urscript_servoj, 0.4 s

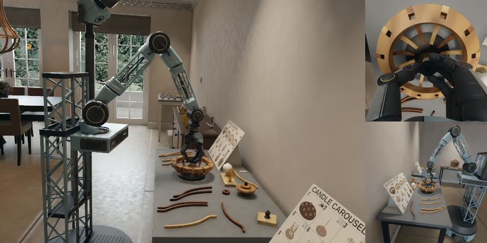R joints -19 35 3 119 -4 26 8, 581 204 106, 0 0 -100, 96 29 -1, 36, tips 0 -27 175, 30 15 175, 0 33 179, -30 15 175. Torso joints 494. Base. Camera 654 -1475 674, -8 98 -20, 99 10 5
servoj([-0.3324, 0.6090, 0.0500, 2.0805, -0.0710, 0.4594, 0.1421])
rq_move(194)
set_thumb([0.000, -0.027, 0.175])
set_index([0.030, 0.015, 0.175])
set_middle([0.000, 0.033, 0.179])
set_ring([-0.030, 0.015, 0.175])
set_torso([0.494])
set_base([0.000, 0.000, 0.0000])

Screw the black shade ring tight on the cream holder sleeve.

servoj([-0.5058, 0.6168, -0.1582, 2.0699, 0.1938, 0.4758, 0.7969])
rq_move(219)
set_thumb([0.000, -0.013, 0.171])
set_index([0.030, 0.014, 0.175])
set_middle([0.000, 0.019, 0.176])
set_torso([0.492])
